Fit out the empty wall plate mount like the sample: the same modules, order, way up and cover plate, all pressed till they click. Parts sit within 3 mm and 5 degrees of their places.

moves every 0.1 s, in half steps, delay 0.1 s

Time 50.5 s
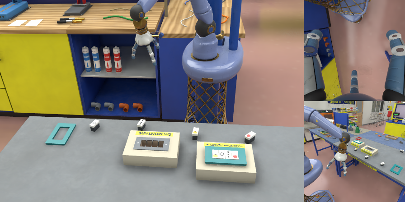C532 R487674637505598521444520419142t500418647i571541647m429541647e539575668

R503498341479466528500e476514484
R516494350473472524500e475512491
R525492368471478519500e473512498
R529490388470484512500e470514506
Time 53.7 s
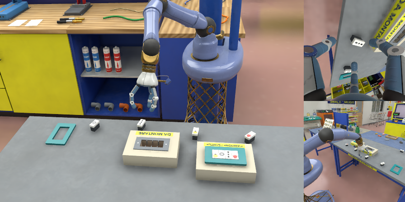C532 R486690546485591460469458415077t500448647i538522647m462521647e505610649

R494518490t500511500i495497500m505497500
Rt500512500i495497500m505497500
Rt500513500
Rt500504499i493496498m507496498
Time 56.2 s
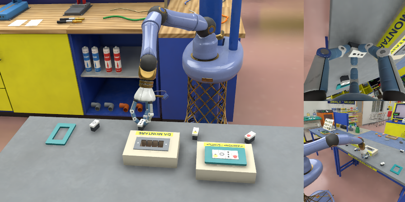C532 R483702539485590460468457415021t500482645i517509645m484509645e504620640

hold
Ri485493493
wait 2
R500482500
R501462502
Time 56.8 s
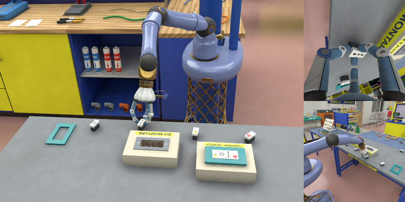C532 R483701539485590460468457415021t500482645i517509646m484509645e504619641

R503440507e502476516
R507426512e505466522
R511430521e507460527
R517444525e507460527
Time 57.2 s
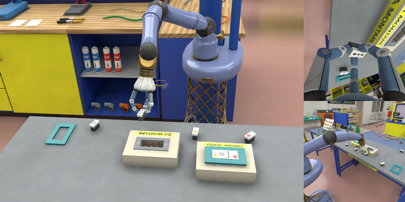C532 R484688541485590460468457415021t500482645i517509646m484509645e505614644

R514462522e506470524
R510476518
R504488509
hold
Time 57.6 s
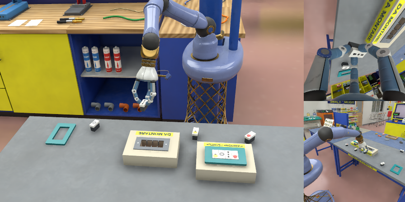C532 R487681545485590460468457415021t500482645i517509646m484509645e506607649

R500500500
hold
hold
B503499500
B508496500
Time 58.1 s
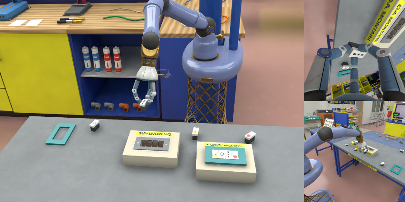C532 R487681545485590460468457415021t500482645i517509646m484509645e506607649

B513493500
B518491500
B523489500
Rt500509496i485494492m514493493 B528487500
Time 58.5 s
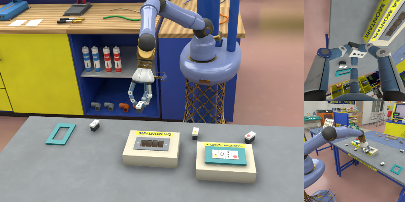C532 R482681540485590460468457415021t500482645i517509646m484509645e502607645

B533485500
B536483500
B539482499
B541481499
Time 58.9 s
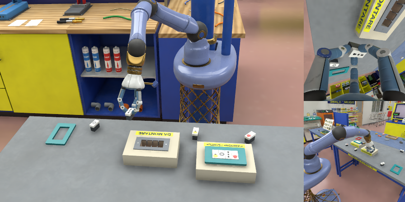C532 R472681527485590460468457415021t500482645i516509645m483509646e492607633

B543479500
B544479500
B545479500
B544479500
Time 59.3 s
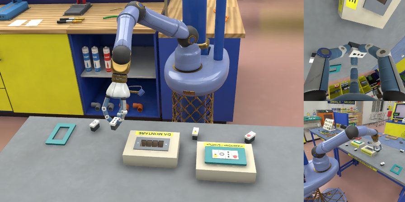C532 R458681511485590460468457415021t500482645i516509645m483509646e479607617

B543480500
Rm515494492 B541481499
B539482499
B536483500
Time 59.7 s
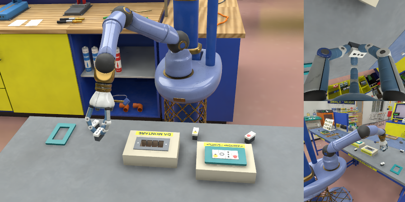C532 R445681495485590460468457415021t500482645i516509645m484509646e465607602

B532485500
B527487500
B522489500
B518491500
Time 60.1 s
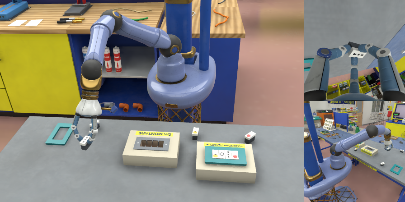C532 R434681483485590460468457415021t500482645i516509645m484509645e454607588

B513494500
B507497500
hold
hold
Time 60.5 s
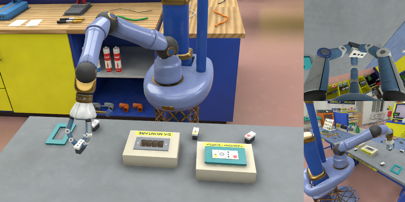C532 R432681480485590460468457415021t500482645i516509645m484509645e451607585

hold
hold
R505480502
R515466505500498500500
R546476511500496500500
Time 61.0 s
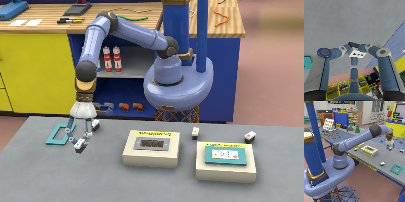C532 R432679480485590460468457415021t500482645i516509645m484509645e452606585

R578496519500492500500
R594504523500490500500e523464519
R600508525502490499500e523468514
R600510525502490499500e528468510
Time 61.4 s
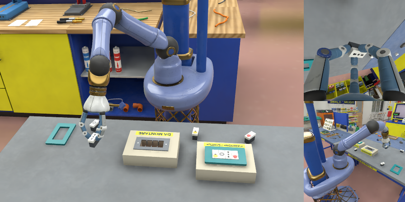C532 R447677484487590459473457414021t500482645i516509645m484509645e456599589

R601510525500490500500e531468507
R601510525501490497500
R600510525501490497500
R599510524500490500500
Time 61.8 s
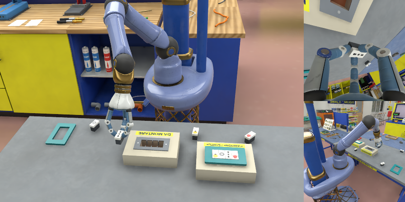C532 R469679490490590458479457412021t500482645i516509645m484509645e463591590

R597510524500490500500
R585514523501492497500e527484491
R569520519501492497500e519492488
R548520510e516496487
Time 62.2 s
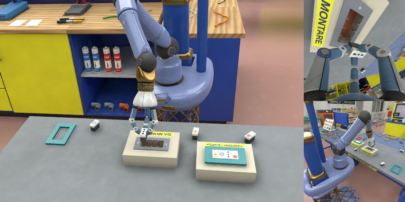C532 R490682495492590457485457411021t500482645i516509645m484509645e472585589

R529518507500496500500e511500489
R513510505
hold
R500500500
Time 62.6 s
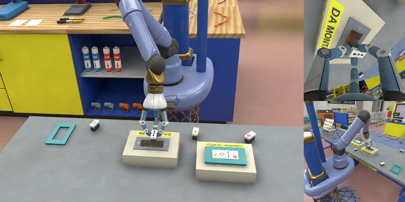C532 R498686497494590457488457411021t500482645i516509645m484509645e475585587

hold
hold
R499504498
R499508498
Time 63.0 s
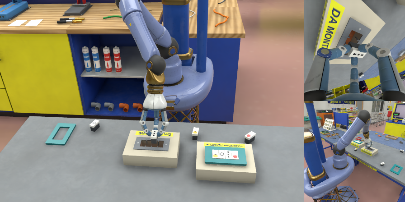C532 R498686497494590457488457411021t500482645i516509645m484509645e475585587

R499510498m516495493
R500510500
R500510500
R500510500
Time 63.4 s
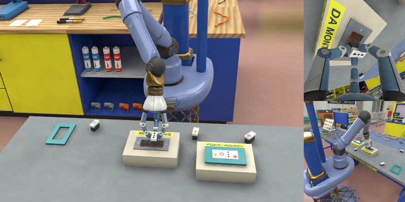C532 R498688496494590457488457411021t500482645i517509645m484510646e475586585

R500510500
R500510500
R500510500
Ri484494492m515493492
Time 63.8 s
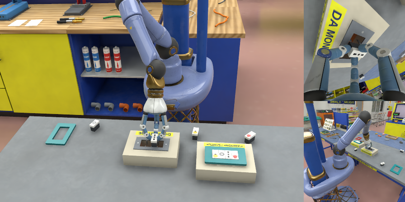C532 R498690496494590457488457411021t500483645i517509645m484510646e475586584

hold
hold
Rt500506497i489496495m510496495
Rt500501499i497499499m503499499
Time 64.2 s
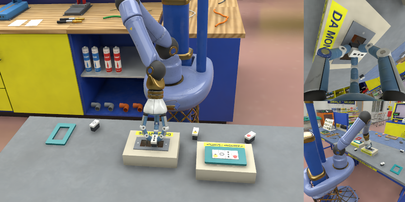C532 R498691496494590457488457411021t500482645i516510645m484510646e475586583

Rt500499500i501500500m500501500
Rt500499500i501501500m499501500
Rt500498500i501501500m499501500
Ri501501500m499501500
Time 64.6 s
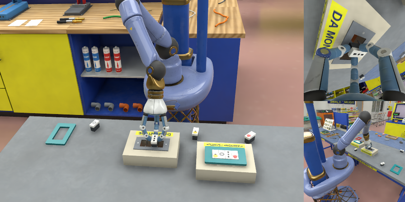C532 R498691496494590457488457411026t500481645i519511646m482511646e475586583

hold
hold
R500496500t500498500i502501500m498501500
R501484502504500498500t500496501m497501500
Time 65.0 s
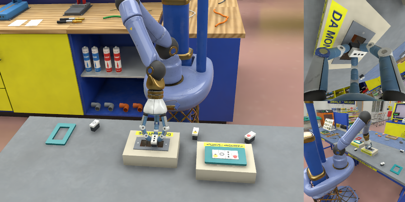C532 R498691496494590457488457411028t500479645i519511646m481511646e475586584

R500470500510500498500t500496501i502501500
R498458496516500497500t500497501
R498460490524500496500t500498500i502501500m499501500
R499478477531500496500
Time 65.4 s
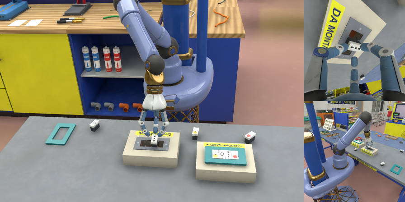C532 R497684496496594466487465407033t500475646i521512646m478512646e473587585

R498496464534500494500t500499500e481562428
R496506458534500494500
R496510465531500496500
R499514477523500499500
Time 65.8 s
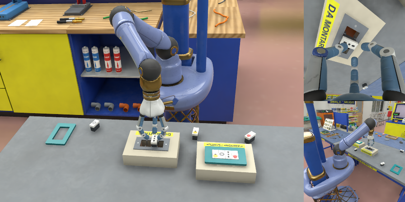C532 R497683489500600490486491401036t500474646i523513646m478513646e469599572

R500518485513500499500
R500520494504500500500
R499520498
R500522500
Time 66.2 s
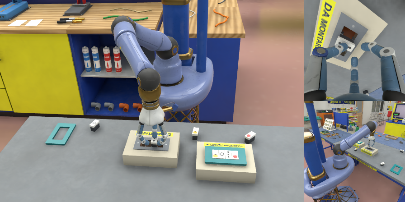C532 R497688487501600500486500401035t500475646i523513646m478513646e471606562

R500526500
R499528498
R499528498
Rt500498502
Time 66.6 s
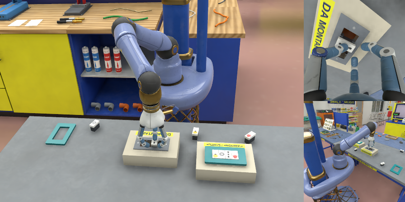C532 R497690487501600500487500401035t500476645i523513646m478513646e471607562

Rt500498502
Rt500498502
hold
R498508496t500493502i503502500m496502500
R499490498t500492503
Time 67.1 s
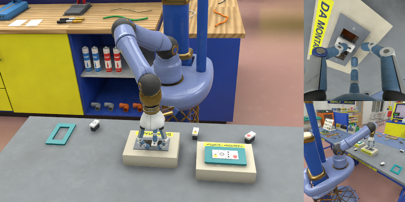C532 R497692487501600500487501401036t500475646i523513646m478513646e471608561

R490474508494502502500e492480523
R468468533485506506500t500497500e479454559
R446474557476510510500t500502498e475432591
R434486571472510512500e481424610
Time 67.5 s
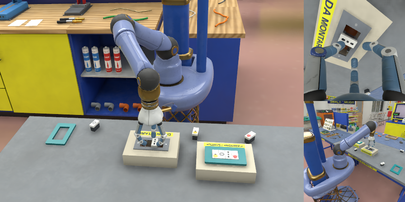C532 R494687490499600495485495401045t500467648i525515646m474515646e469603567

R432496576471510512500t500502499e497428612
R430500577470510511500
R430502577472510510500
R430502577475510508500
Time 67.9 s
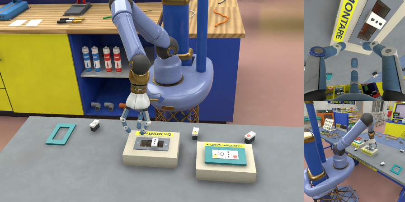C532 R476686507487595471478468408044t500470646i526515646m474515646e470583597

R432502576481510506500
R431502574489510500500e521476569
R431500573495510498500e499492565
R428500571500510496500e487502566
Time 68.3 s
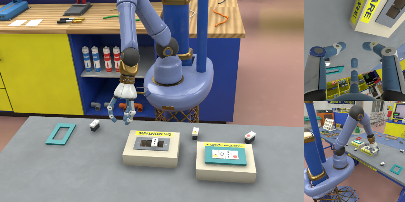C532 R463686522482590460473456414044t500470646i526515646m474515646e476577609

R429502573502510495500e477512568
R428504571502510495500e472518568
R430508566503510497500e473520559
R438518550501508497500
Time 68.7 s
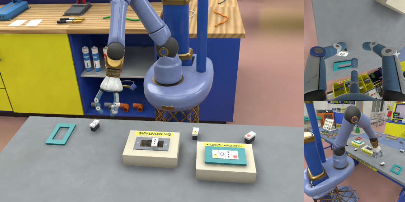C532 R447686538482590461465457416044t500470646i526515646m474515646e472579625

R449528532499508498500
R465528515
R483522505
R494512500
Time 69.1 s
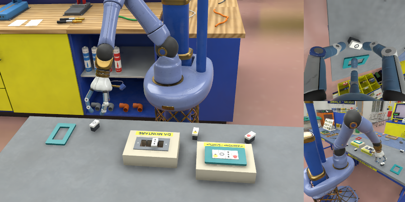C532 R436691546482591462460458418044t500470646i526515646m474515646e466584630

R498502501500502500500
hold
hold
R498508494t500503500i498499500m503498500
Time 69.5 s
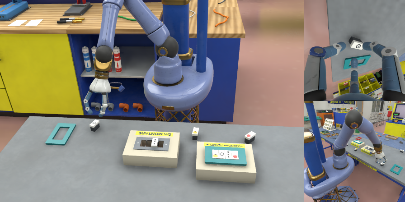C532 R435693546482591462460458419044t500470646i526515646m474515646e466584629

R495518489t500502500
R492524486t500506498i492496497m508495497
R492526486t500502500i498499500m502499500
R493526488t500504499i496497499m504497499
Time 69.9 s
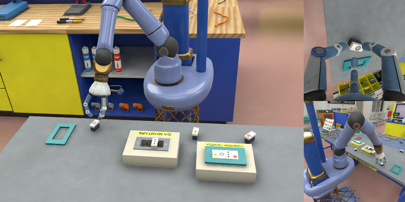C532 R434696544482591462460458419038t500472646i523513646m477513646e463585626

R495522489t500499501i502501502m498501502
R496516491t500502500i497498500m503498500
R498512494t500499501i502501501m498502501
hold
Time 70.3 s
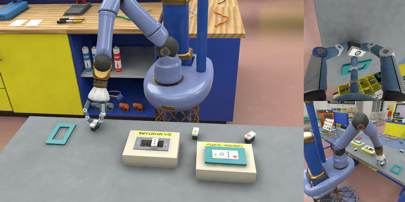C532 R433701541482591462460458419033t500475646i521512646m479512646e460587621

R499502498
R500500500
Rt500503500i498499500m502499500
Rt500505500i496498500m504498500
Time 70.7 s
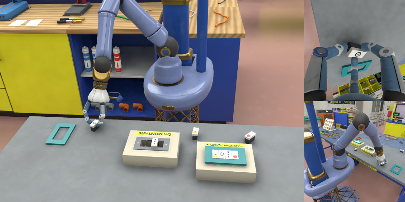C532 R433702541482591462460458419035t500474647i522513646m478513646e460587620

Rt500505500
Rt500504500i496498500m504497500
Rt500502499i499499499m502499499
Rt500506498i493496497m507496497
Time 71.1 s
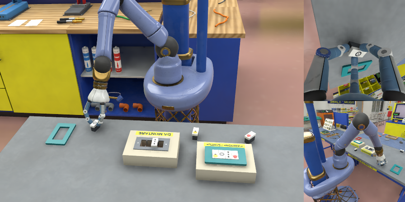C532 R433702541482591462460458419026t500480647i519511646m482511647e460587620

Rt500510496i487493494m513492494
Rt500512495i484491492m515491492
hold
hold
